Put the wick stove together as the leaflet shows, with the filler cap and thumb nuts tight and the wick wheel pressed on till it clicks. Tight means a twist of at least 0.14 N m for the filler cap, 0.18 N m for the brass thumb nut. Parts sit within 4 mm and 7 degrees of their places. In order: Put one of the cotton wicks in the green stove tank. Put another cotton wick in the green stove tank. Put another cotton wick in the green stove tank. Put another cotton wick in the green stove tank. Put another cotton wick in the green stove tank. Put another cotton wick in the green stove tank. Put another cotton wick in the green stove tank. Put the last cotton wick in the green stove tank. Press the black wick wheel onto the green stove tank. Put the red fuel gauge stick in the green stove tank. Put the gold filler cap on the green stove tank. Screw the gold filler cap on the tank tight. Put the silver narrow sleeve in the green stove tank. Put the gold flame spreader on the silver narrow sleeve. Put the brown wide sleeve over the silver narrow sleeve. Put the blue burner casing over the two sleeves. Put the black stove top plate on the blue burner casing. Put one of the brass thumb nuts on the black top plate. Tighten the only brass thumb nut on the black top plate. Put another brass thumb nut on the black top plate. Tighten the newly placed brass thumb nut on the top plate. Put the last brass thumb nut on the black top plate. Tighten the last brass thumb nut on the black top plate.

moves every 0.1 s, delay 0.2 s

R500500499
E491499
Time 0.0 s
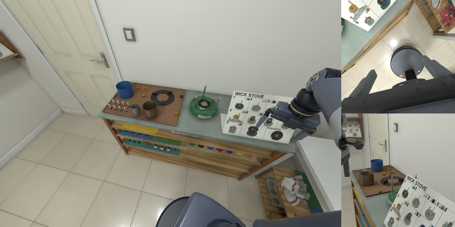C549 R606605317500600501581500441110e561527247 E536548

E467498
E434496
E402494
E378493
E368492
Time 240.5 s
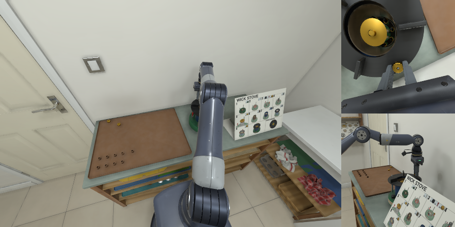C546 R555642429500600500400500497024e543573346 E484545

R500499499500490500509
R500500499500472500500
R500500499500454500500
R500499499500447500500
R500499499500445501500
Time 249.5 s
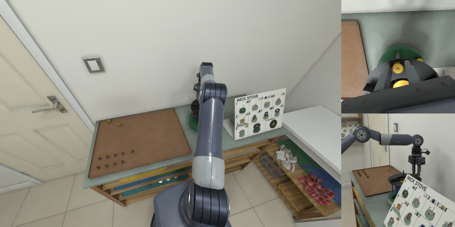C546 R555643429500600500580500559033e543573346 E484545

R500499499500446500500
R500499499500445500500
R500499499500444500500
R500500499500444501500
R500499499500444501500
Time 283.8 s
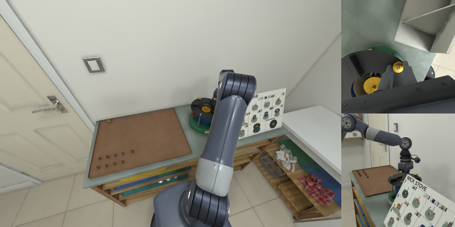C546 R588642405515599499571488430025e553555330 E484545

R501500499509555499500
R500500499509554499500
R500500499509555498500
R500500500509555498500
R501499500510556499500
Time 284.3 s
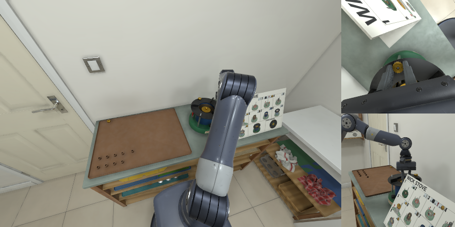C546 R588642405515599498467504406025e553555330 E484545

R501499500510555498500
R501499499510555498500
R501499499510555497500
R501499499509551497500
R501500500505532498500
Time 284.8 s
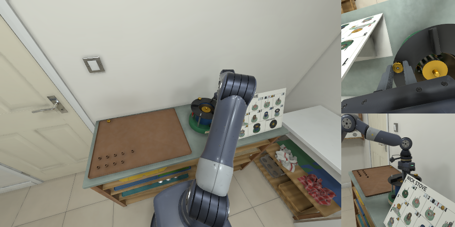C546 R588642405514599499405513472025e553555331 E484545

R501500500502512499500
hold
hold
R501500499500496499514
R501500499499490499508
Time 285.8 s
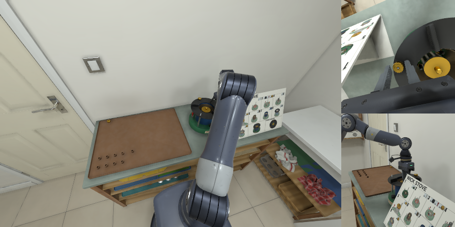C546 R588642405516599499409514462033e553555330 E484545

R500499499492446501500
R500499499492445501500
R500499499491446501500
R500499499491446501500
R500500499491445501500
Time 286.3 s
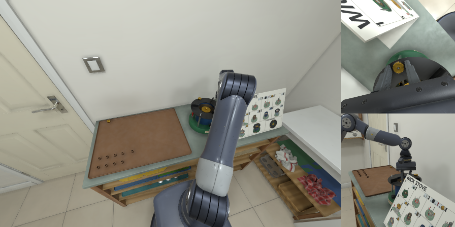C546 R588642405516599499496500400033e553555330 E484545

R500499499491445501500
R500499499491445501500
R500499499491445501500
R500500499491446501500
R500500499491446501500
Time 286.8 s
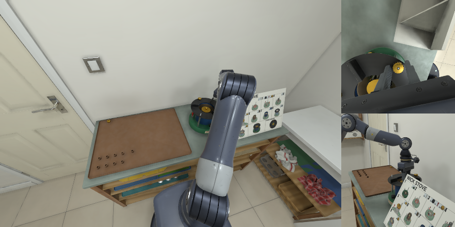C546 R588642405516599499578487439033e553555330 E484545

R499499499491445502500
R499499499492446502500
R500499499492446501500
R500499499491445501500
R500499499491445501500
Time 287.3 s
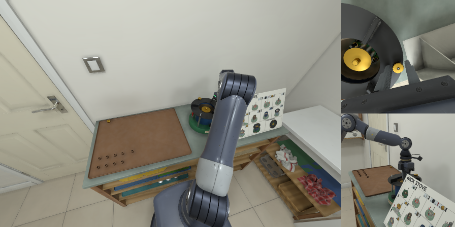C546 R588642405515599499592486537033e553555330 E484545

R500500499492446501500
R500499499492445501500
R500499499492445501500
R500499499491445501500
R500499499491446501500
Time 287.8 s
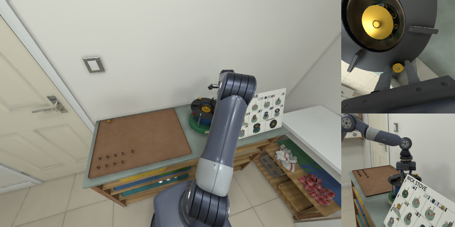C546 R588642405515599499514499599033e553555330 E484545

R500500499492445501500
R500500499492445501500
R500499499492449501500
R499499499495468500500
hold
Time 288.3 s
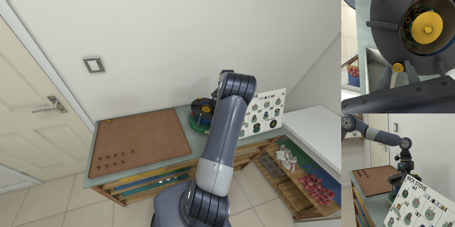C546 R588642405515599499423513562033e553555330 E484545

hold
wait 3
R501499499
hold
hold
hold
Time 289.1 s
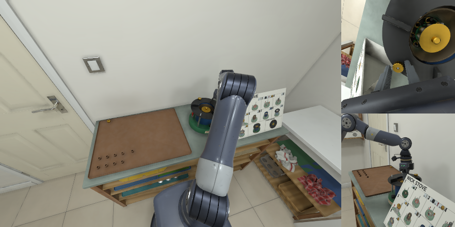C546 R588642405516599499413515547033e553555330 E484545

R500499499501503500467
R500499499502509500500
R500499499504527500500
R501499499507545499500
R501499499508553499500
R501499499509556499500
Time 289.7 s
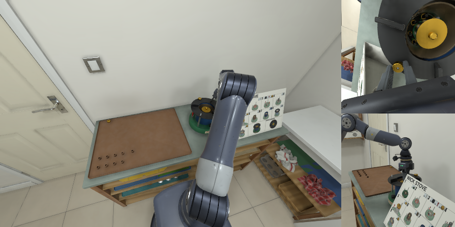C546 R588642405515599499429512570025e553555330 E484545

R500500499509555498500
R500500499508555498500
R500500499508554499500
R500500499509555499500
R500500499510555499500
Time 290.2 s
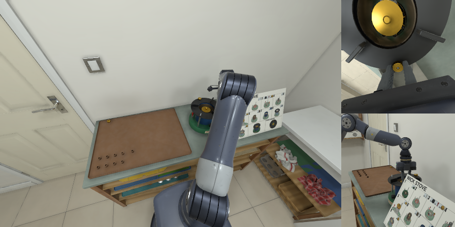C546 R588642405516599498525498597025e553555331 E484545

R500499500510555498500
R501499500510555498500
R501499500510555497500
R501499500510555497500
R501500500509555497500
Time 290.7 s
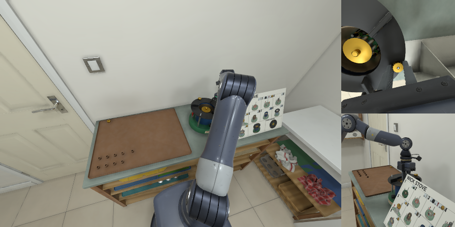C546 R588642405514599498592488537025e553556331 E484545

R501500500509554498500
R502499500509554498500
R502499500509554498500
R502499500509554498500
R502500500509554498500
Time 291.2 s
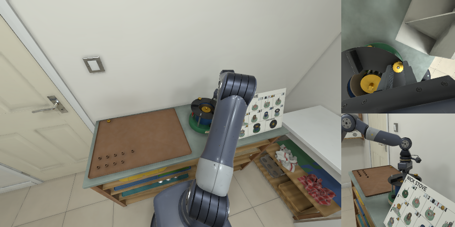C546 R588642405514599499578488438025e553555330 E484545

R502500499508555498500
R502500499508556498500
R502500499509555498500
R502499499509554498500
R502499499510555498500
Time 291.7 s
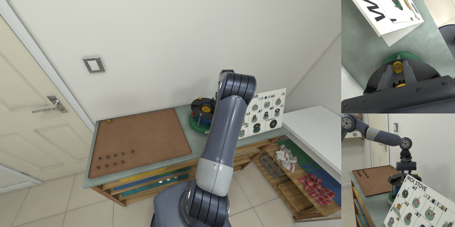C546 R588642405515599498476502403025e553555330 E484545

R502499499510554497500
R502500499510555497500
R501500499509554498500
R501500499508550498500
R502500499505532498500
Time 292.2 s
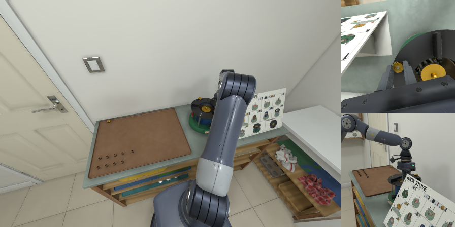C546 R588642405514599499408513462025e553555330 E484545

R502500499502511498500
hold
hold
R501500499500496498515
R501500499499490498508
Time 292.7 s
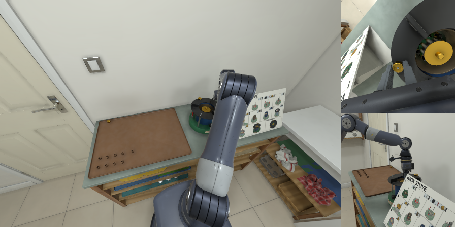C546 R588642405514599499402514511025e553555330 E484545

R501500499496472499500
R501500499493455500500
R501500499491446500500
R501500499491444500500
R501500499491444500500
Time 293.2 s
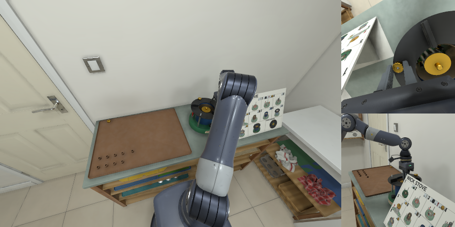C546 R588642405515599500405514472025e553555330 E484545

R500499499491445501500
R499499499492446501500
R500499499492445501500
R500499499491446501500
R500499499491446501500
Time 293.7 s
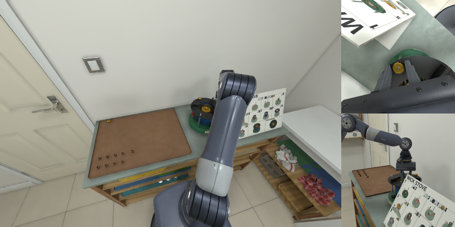C546 R588642405515599499477503403033e553555330 E484545

R500499499491446501500
R500499499492446501500
R500500499491445501500
R500499499491445501500
R499499499491444501500
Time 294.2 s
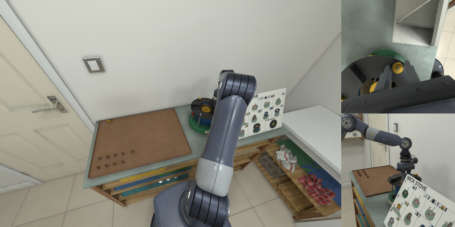C546 R588642405516599499571488430033e553555330 E484545

R500499499492446501500
R500500499491445501500
R500500499491446501500
R500499500491445501500
R500499499492445501500
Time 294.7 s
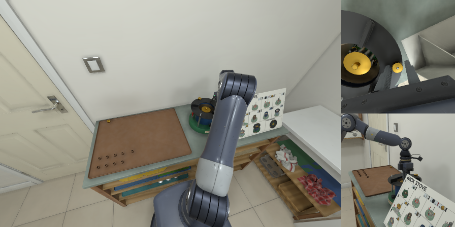C546 R589642405516599499595485527033e553555330 E484545

R500499499492446501500
R500499499491446501500
R500500499491446501500
R499500499491446501500
R500499499492445501500
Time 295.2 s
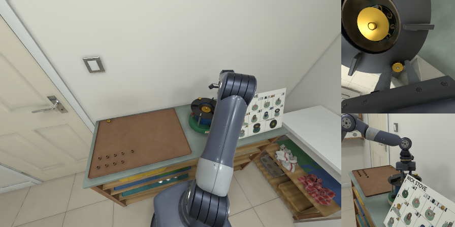C546 R589642405516599499515499599033e553555330 E484545

R500499499492445501500
R500499499491446501500
R499499499492449501500
R500499499495468501500
R500499499498488500500
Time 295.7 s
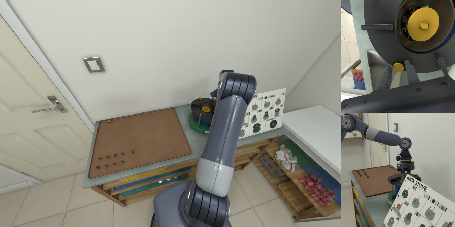C546 R589642405516599499430512571033e553555330 E484545

hold
hold
R500499499501504500467
R500499499502510500500
R500499499505528500500
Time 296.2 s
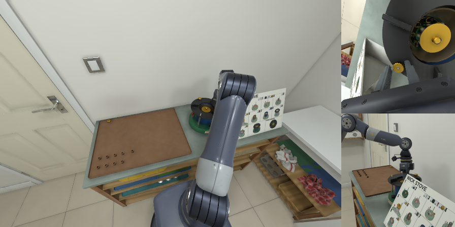C546 R588642405516599499413515547033e553555330 E484545

R501499499507545499500
R501499499508553499500
R501499499509555498500
R501499499509555498500
R500500499508554499500
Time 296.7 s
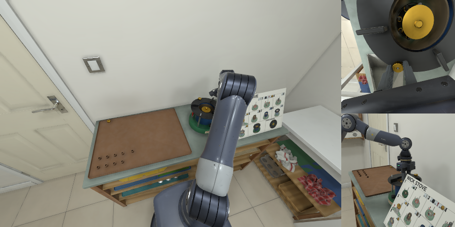C546 R588642405515599499455508589025e553555330 E484545

R500500499509555499500
R500500499509555499500
R500500499510555499500
R500500500510555498500
R501499500510554498500
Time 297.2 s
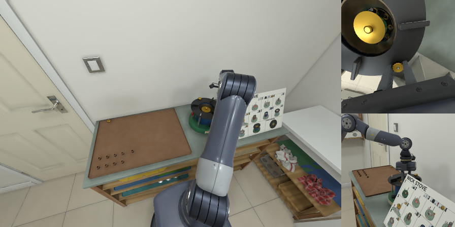C546 R588642405515599498553494584025e553555331 E484545

R501499500509554498500
R501500500509555497500
R501500500509554497500
R501500500510555497500
R502499500509554498500
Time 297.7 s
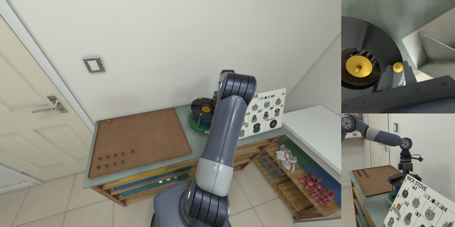C546 R588642405514599498598485485025e553555331 E484545

R502499500509555498500
R502499500509555498500
R502500500509554498500
R502500499508554498500
R502500499508555498500
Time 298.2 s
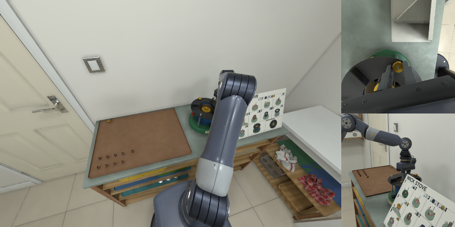C546 R588642405515599499545492411025e553555330 E484545

R502500499509554498500
R502499499510555498500
R502499499510556498500
R502499499510555498500
R502500499510555497500
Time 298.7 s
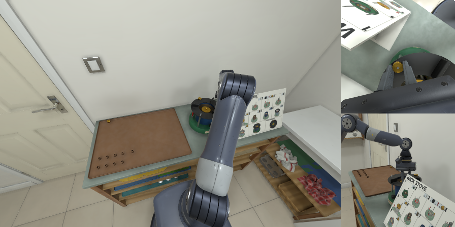C546 R588642405515599498439508421025e553556331 E484545

R502500499509555497500
R502500499508551498500
R502500499505531498500
R502500499502511498500
hold
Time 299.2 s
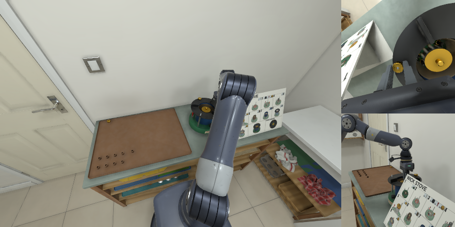C546 R588642405514599498401514501025e553555331 E484545

hold
R502500499500496498514
R502500499499490498508
R500499499496472499500
R499499499493454500500
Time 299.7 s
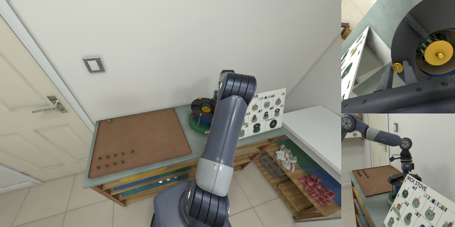C546 R589643405515599499401515508035e553555330 E484545

R500499499491446501500
R500499499491446501500
R500499499492446501500
R500499499492446501500
R500500499491445501500
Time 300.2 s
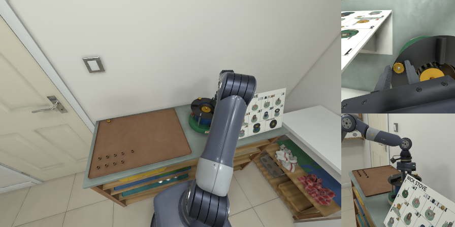C546 R589642405516599499425511435033e553555330 E484545

R500500499491445501500
R500499499491445501500
R500499499491446501500
R500499499491445501500
R499500499491444502500
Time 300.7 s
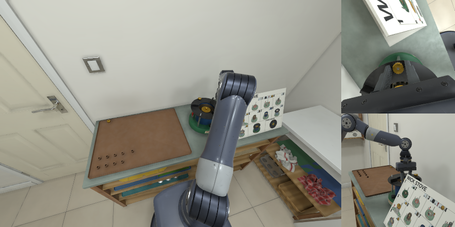C546 R589642405516599499527495404033e553555330 E484545

R500499499491445501500
R500499499491445501500
R499499499492446501500
R500500499492446501500
R500499499491445501500
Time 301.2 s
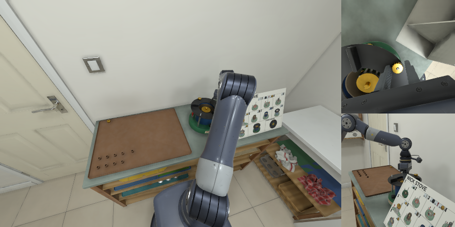C546 R589642405516599499593485466033e553555330 E484545

R500499499491444501500
R500499499491444501500
R500499499491445501500
R500500500491446501500
R500500499492445501500
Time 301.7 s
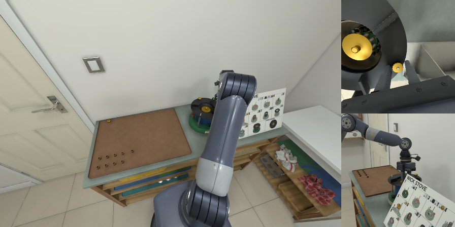C546 R589642405516599499576489564033e553555330 E484545

R500499499492445501500
R500498499491446501500
R499499499491446501500
R500500499492445501500
R500499499492445501500
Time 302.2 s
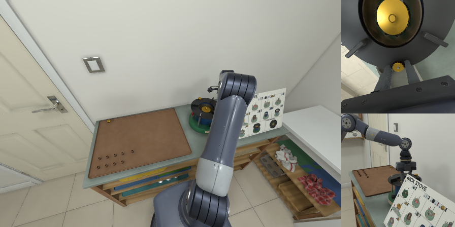C546 R589642405516599499474505596033e553555330 E484545

R500499499492450501500
R500499499495468501500
R500500499498488500500
hold
hold
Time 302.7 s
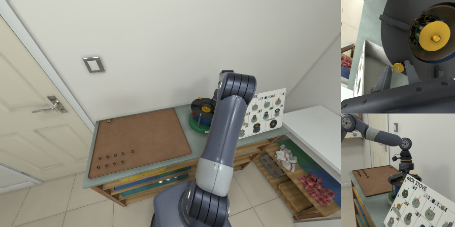C546 R589642405515599499413514547033e553555330 E484545

R500499499501504500467
R500499499502510500500
R500499499505528500500
R501499499507546499500
R501499499508554499500
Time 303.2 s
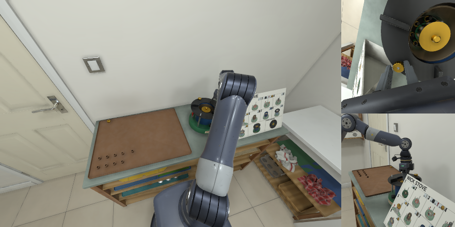C546 R588643405515599499419513557026e553555330 E484545

R501499499509556498500
R501499499509554498500
R501500499508554499500
R500500499508554499500
R500500499509556499500
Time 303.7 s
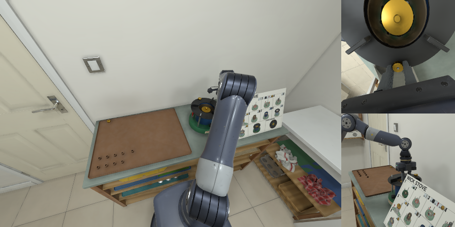C546 R588642405516599499495501600025e553555330 E484545

R500499499510555498500
R501499500510555498500
R501499500510554498500
R501499500510555498500
R501500500510555497500
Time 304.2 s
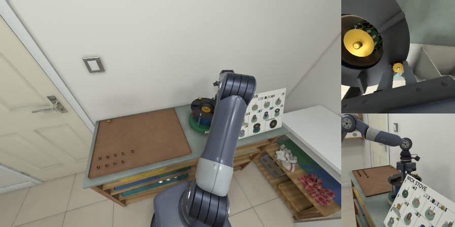C546 R588643405514599498588488546025e553556331 E484545

R501500500509555497500
R502500500509554497500
R502499500509555498500
R502499500509555498500
R502499500509555498500
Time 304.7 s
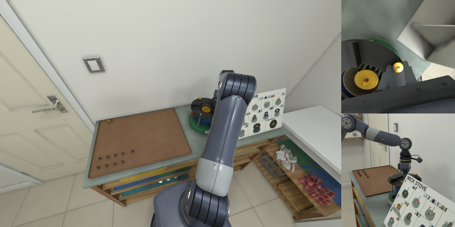C546 R588643405515599499589486456025e553555330 E484545

R502500499509555498500
R502500499509555498500
R502500499508554498500
R502500499509555498500
R502499499509555498500
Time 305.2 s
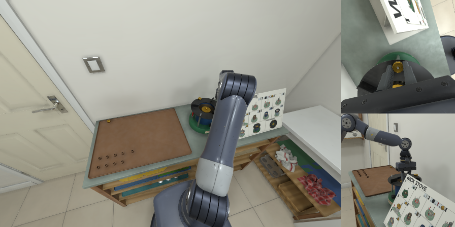C546 R588643405515599499507498400025e553555330 E484545

R502499499510555498500
R502499499510556498500
R502500499510554498500
R502500499509554497500
R502500499508552497500
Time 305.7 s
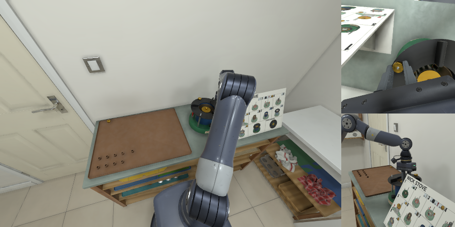C546 R588643405514599498413512453025e553556331 E484545

R502500499505532498500
R502500499502511498500
hold
hold
R502500499500496498514
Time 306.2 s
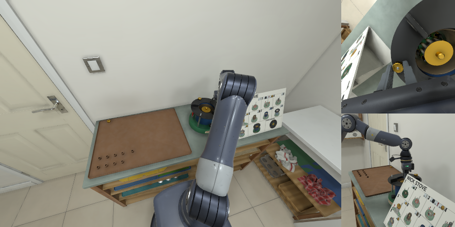C546 R588643405514599499402514512025e553555331 E484545

R502500499499490498508
R502500499496473499500
R499499499493455500500
R499499499492448501500
R500499499492446501500
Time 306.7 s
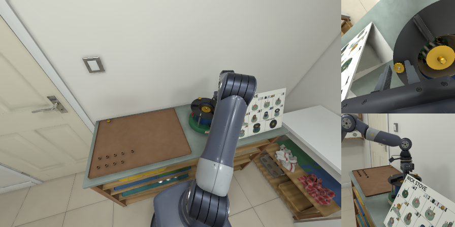C546 R589643405515599499401515492033e553555330 E484545

R500499499492446501500
R500499499491447501500
R500500499491447501500
R500500499492447501500
R500499499492446501500
